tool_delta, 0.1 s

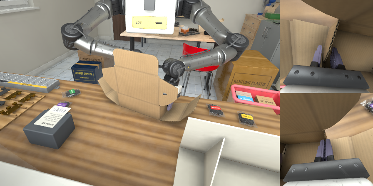R -78 402 672, -34 57 -75, -91 1 42, 2. L 120 444 590, -12 97 -22, -88 0 48, 27. Base. Camera 480, 0 54 84, 100 -1 0

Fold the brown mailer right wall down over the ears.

R496500500499499499498 L496500504500501500474 B500500500
